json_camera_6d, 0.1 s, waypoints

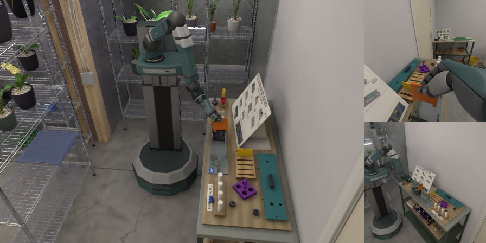R 209 -13 1621, 74 58 34, -12 61 -78, 0, tips 16 39 125, 16 55 126, 6 44 69. Base. Camera 1236, -3 -77 -63
{"arm": {"position": [0.209, -0.013, 1.621], "rotation": [0.662, -0.535, -0.524, -0.120, 0.614, -0.780], "gripper": 0.000, "thumb": [0.016, 0.039, 0.125], "index": [0.016, 0.055, 0.126], "middle": [0.006, 0.044, 0.069]}, "base": [0.000, 0.000, 0.000]}

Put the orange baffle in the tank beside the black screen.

{"arm": {"position": [0.205, -0.017, 1.630], "rotation": [0.656, -0.537, -0.531, -0.119, 0.621, -0.774], "gripper": 0.000, "thumb": [0.017, 0.044, 0.124], "index": [0.017, 0.051, 0.124], "middle": [0.006, 0.044, 0.068]}, "base": [0.000, 0.000, 0.000]}
